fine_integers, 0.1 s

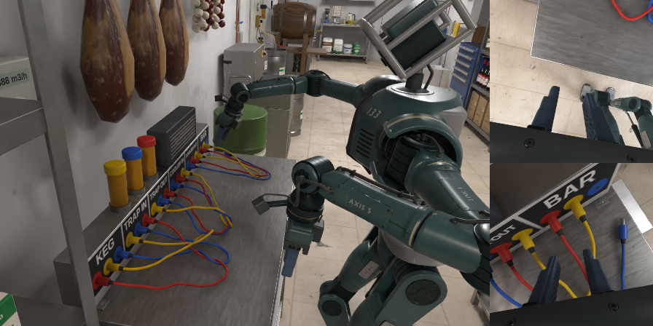R 609 -338 119, 37 -12 -92, -32 -95 -1, 32. L 286 379 142, 14 0 -99, 1 -100 0, 32. Base. Camera 273 1003 647, 16 -90 -42, -98 -19 3
60911,-33817,11873,29842,-4952,6131,3201,28643,37852,14184,31327,166,2198,3229,0,0,0

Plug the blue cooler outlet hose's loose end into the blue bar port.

60550,-38805,10914,29330,-6529,6042,3201,28647,37855,14164,31334,165,2197,3229,-8,0,0
